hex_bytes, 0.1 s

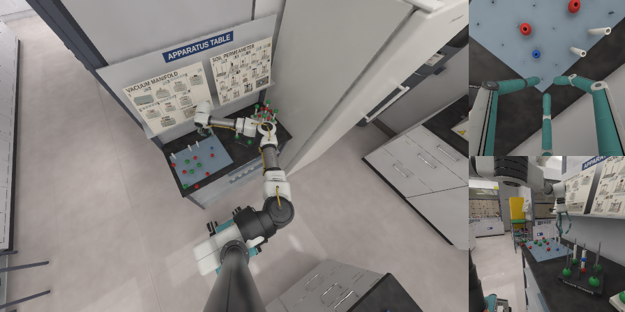R -192 958 643, -6 99 10, -71 -11 69, 29, tips 0 -21 200, 18 10 200, -18 11 199. Base. Camera 1109, 0 90 44, 100 0 0

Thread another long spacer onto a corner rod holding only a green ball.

8F9885859812810834D58800800800800800800800800800800800800
